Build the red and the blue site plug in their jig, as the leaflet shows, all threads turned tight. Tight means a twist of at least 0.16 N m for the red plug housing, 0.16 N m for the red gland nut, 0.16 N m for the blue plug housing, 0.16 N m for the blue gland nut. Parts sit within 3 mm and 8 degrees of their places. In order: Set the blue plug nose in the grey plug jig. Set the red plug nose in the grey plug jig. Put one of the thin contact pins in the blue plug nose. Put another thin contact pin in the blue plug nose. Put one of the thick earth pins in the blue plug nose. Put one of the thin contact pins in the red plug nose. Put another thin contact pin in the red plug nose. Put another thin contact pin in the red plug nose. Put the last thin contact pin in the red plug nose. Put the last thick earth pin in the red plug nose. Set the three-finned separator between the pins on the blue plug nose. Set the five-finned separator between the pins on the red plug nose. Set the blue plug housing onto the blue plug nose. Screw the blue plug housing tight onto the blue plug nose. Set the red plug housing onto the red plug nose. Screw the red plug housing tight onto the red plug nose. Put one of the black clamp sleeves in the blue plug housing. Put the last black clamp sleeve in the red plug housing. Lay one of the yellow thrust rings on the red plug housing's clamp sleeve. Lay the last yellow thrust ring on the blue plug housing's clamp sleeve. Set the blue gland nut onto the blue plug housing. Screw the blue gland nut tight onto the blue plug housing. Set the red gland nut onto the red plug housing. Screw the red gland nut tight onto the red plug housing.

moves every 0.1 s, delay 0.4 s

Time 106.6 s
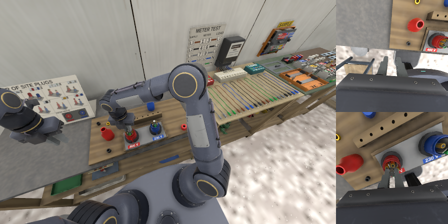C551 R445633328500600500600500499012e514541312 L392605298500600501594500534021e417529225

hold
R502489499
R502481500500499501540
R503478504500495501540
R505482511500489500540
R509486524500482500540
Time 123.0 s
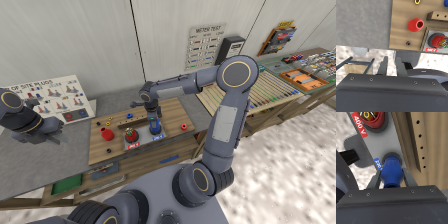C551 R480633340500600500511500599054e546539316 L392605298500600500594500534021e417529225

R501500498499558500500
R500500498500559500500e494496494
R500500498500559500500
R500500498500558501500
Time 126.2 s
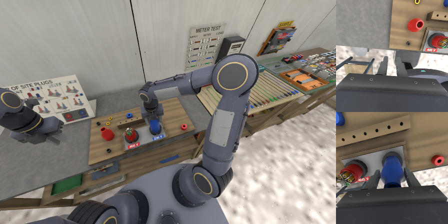C551 R480633340500600500592500538063e542536312 L392605298500600501594500534021e417530225

R500500499500445500500e508508512
R500500500500446500500
R501499500500446500500
R501499499500446500500
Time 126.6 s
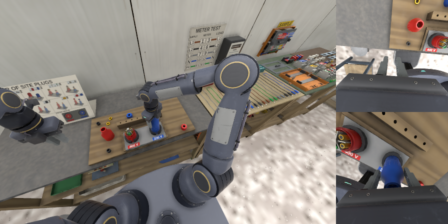C551 R480633340500600500539500592063e545538315 L392605298500600501594500534021e417530225

R501500499500446500500
R500500499500445500500
R501499499500445500500
R501499499500449501500e508511511
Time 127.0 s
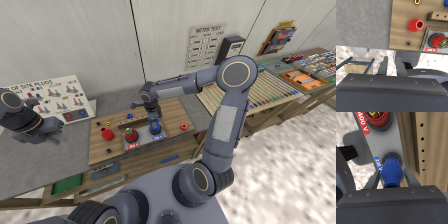C551 R480633340500600500464500593063e548542319 L392605298500600501594500534021e417529225

R501500499500467501500
hold
R500499499501498500500
R500499499500500500460
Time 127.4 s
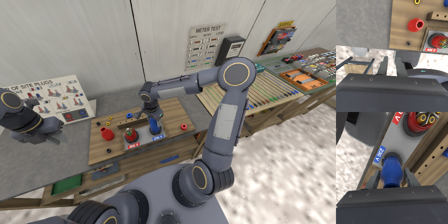C551 R480633340500600500410500543063e551545323 L392605298500600501594500534021e417529225

R501499499500500500460
R501500500500500500460
hold
R500500499500500500460
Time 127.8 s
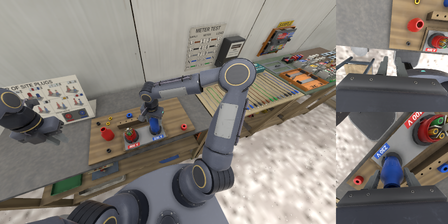C551 R480633340500600500405500532063e551546324 L392605298500600501594500534021e417530225

R500500499500500500490
R500500499500502500490
R500501499500508500490
R501502499500517500500
R501502499500534500500
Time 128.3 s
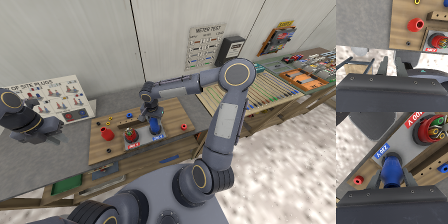C551 R480633340500600500405500532054e551546324 L392605298500600501594500534021e417529225

R501502499500549500500
R501502499500557500500
R501502499500560500500
R501501499500559500500
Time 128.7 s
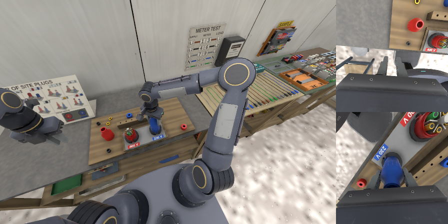C551 R480633340500600500416500555054e550545323 L392605298500600501594500534021e417529225

R501501499500558500500e493494493
R501501499500560500500
R501501498500559500500
R501501498500559500500
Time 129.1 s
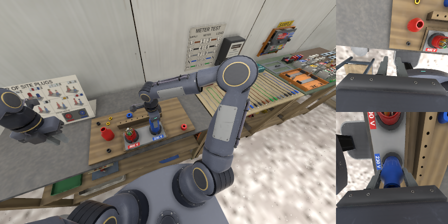C551 R480633340500600500481500598054e547540318 L392605298500600500594500534021e417529225

R501501498500559500500
R501501498499558500500
R501501498499559501500
R501501498500560501500
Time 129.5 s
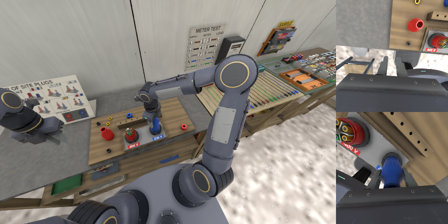C551 R480633340500600501560499580054e544538314 L392605298500600500594500534021e417529225

R500501498500558500500
R500501498499559500500
R500501498499559501500e494497494
R500500498500559501500
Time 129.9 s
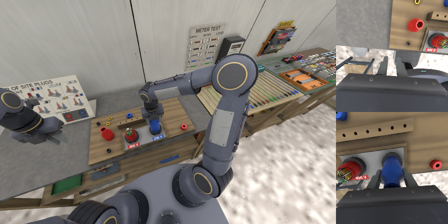C551 R480633340500600501600500510054e541535310 L392605298500600500594500534021e417529225

R500500498500557500500
R500500498500546500500
R500500498500536501500
R500500498500529501500
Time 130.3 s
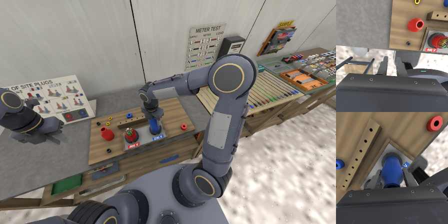C551 R480633340500600500574500433054e538533307 L392605298500600500594500534021e417529225

R500500499500526501500
R499500499500517500500
hold
R501500499499503500500
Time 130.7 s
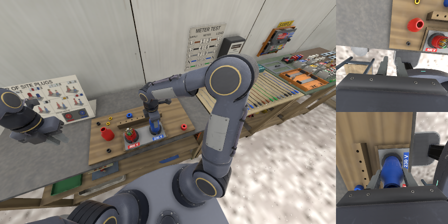C551 R480633340500600501529500404054e535532304 L392605298500600501594500534021e417529225

hold
hold
R501500499500502500510
R502500499500502500508
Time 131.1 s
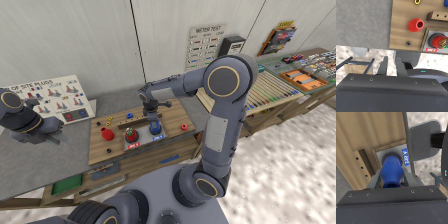C551 R480633340500600500515500401055e534532304 L392605298500600501594500534021e417529225

hold
hold
R500499499
R500499499
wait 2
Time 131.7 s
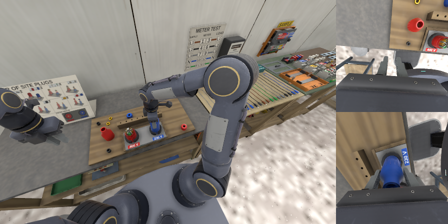C551 R480634340500600500514500401065e535532303 L392605298500600501594500534021e417529225

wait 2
R501487499 L506506509500495500540
R501474499 L511513521500489500540
R501464500 L517520532500483500540
R502464500 L519524537500480500540e512497546
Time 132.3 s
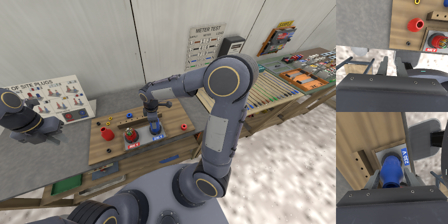C551 R480634340500600500513500401063e535532303 L392605298500600501594500534021e417529225

R502468499500497500500 L521528541500477500539
R506477500500494500500 L520529541501477500500
R516484502500485500500 L518530538501477500500
R527487504500476500500 L517530535501479500500
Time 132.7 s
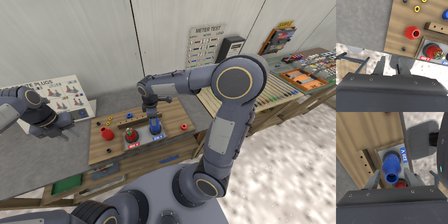C551 R480621340500600500513500401063e539530299 L397613310500600500585500553049e420528239

R538488506500468499500 L514526527501483500500
R543489507500464500500 L510521517501487500500
R546490507500462500500 L504512508
R546492508500461500500
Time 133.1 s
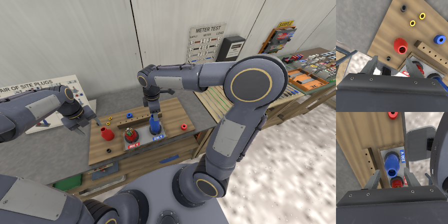C551 R486613341499600500533500406063e546529296 L405625326500600500563500577073e426530260

R546492508500461499500 L500499499500500500500
R546492508500461499500
R547492508500460500500
R546493508500461500500
